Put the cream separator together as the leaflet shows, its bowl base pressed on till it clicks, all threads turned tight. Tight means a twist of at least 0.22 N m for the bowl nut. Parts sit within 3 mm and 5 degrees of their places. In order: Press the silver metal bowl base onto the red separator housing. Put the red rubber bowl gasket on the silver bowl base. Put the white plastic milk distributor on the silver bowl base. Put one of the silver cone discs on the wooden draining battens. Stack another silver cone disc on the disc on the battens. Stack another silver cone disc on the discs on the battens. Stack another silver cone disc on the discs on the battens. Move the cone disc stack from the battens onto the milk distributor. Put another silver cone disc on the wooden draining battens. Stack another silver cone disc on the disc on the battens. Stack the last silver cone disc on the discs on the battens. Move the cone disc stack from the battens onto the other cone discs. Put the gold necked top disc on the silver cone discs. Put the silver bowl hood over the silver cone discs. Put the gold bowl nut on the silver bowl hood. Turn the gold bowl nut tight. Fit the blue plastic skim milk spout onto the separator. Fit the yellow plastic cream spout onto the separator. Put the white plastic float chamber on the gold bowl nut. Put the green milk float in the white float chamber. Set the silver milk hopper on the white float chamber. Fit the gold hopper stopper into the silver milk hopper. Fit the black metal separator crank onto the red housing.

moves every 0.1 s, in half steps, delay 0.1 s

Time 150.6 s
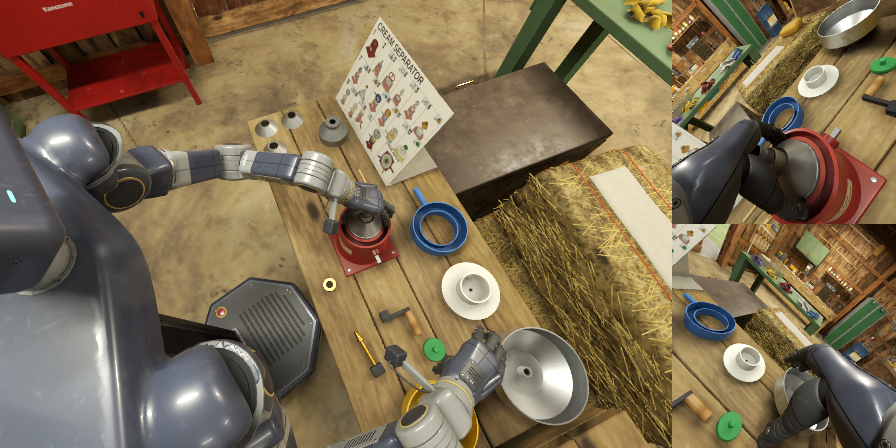C567 R562663251520597516577474558096t515488623i521606624m504606625r487607622l472604602e484672195 L520679328501600500400501496091t515506624i524400625m506400625r490459563l478460555e434665365

L497482500r500500502l501501503
L497464500t500495500i500504500m500504500r500501503l500499503
L493440505t500487500i500512500m500512500l500499502
L487424512501502498500t500487500i500512500m500512500
L467430535501504496500t500488500i500511500m500512500
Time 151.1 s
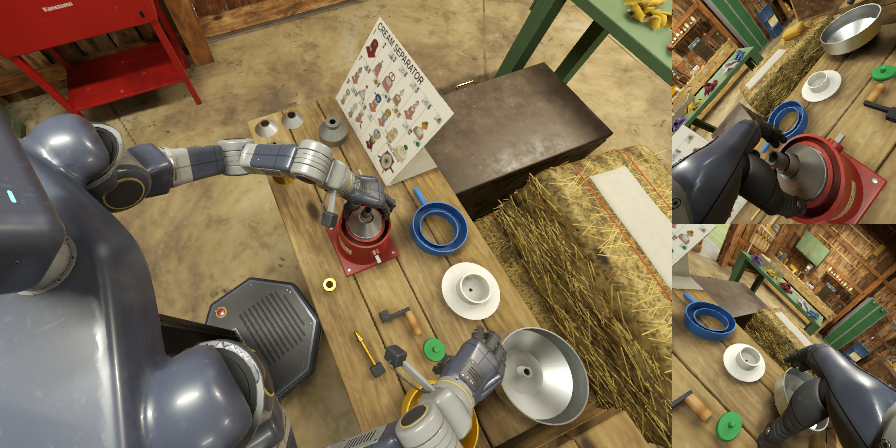C567 R562663251520597516577474558096t515488623i521606624m504606625r487607622l472604602e484672195 L519669329501600500400501496074t515498624i523409626m506408625r490460566l479461559e437661366

L448452561500506494500t500487500i500512500m500512500e457496535
L435484576499508492500t500487500i500512500m500512500e421524528
L433514579499510489500t500489500i500512500m500512500e399548508
L434532578496510489500t500491500i500512500m500512500e390558488
L434538575498510490500t500491500i500512500m500512500e394554473
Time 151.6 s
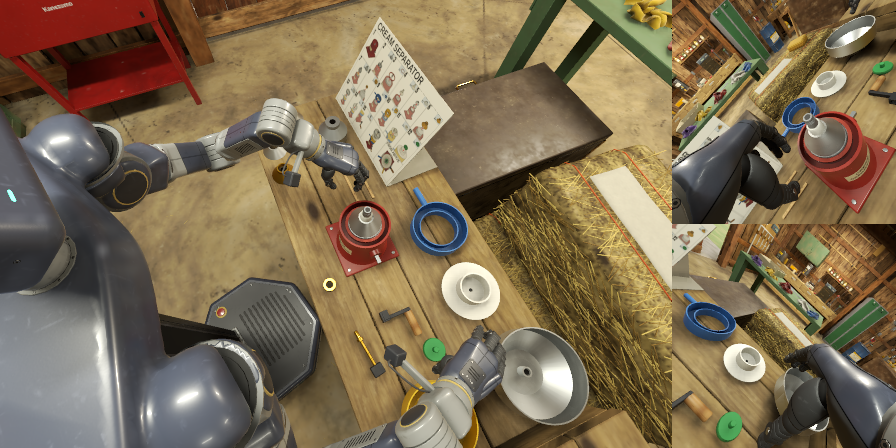C567 R562663251520597516577474558096t515488623i521606624m504606625r487607622l472604602e484672195 L504663347510600499401510504038t515480624i523427626m506426625r490460566l479461559e423664372

L434540575499510492500t500491500i500506500m500511500
L435542576499510492500t500492500i500506500m500505500
L435542576499510492500t500496500m500503500
L435540576499508492500t500500499i500502500
L435540576499508492500t501496499i500504499m500504499r500500499l500500499
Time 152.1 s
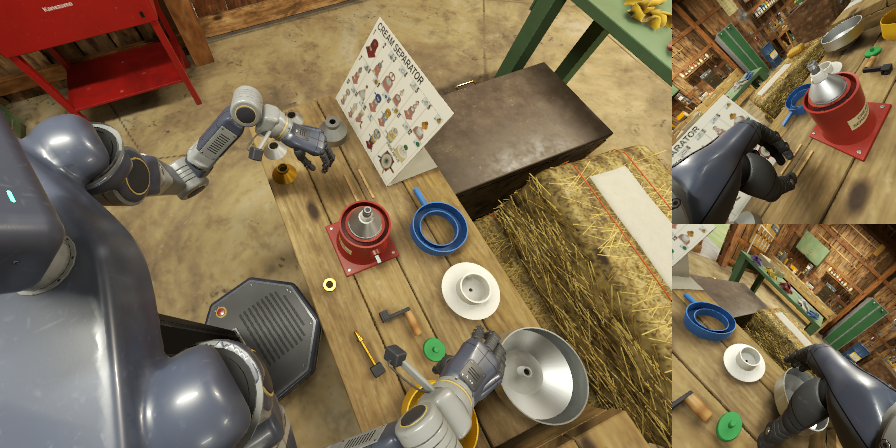C567 R562663251520597516577474558096t515488623i521606624m504606625r487607622l472604602e484672195 L487675368519598496403519512016t515469624i524438626m506438625r490460566l479461559e398678360

L435542576499510492500t500499500i500501500m500501500r500501500l500500501
L435540576499510492500t500496499i500503499m500502499r500500499l501500500
L437540575499510492500t500500501i500499500m500498500r500500501l500500501e474498494
L437540575499510492500e475492505
L435542576499510492500e480490512
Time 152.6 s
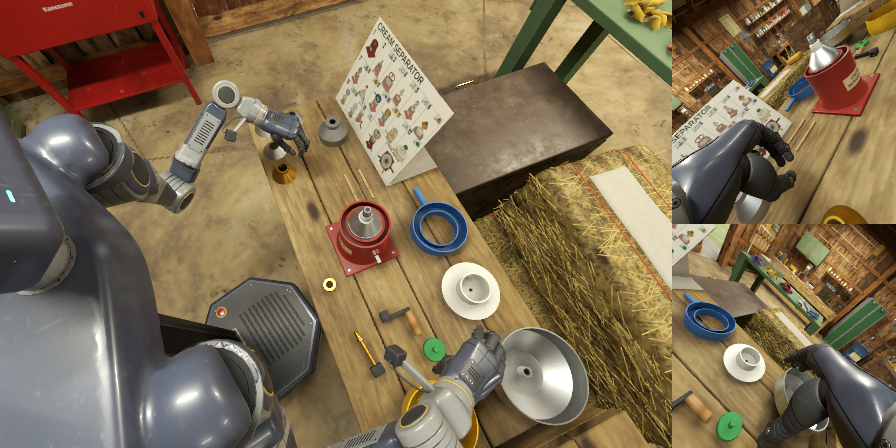C567 R562663251520597516577474558096t515488623i521606624m504606625r487607622l472604602e484672195 L470686389527596493406528520012t515467624i524440625m506439625r490460566l479461560e389681351

L435542576499508492500e482486521
L437540575499508492500
L443540567499508492500
L453540555499508492500
L472536534
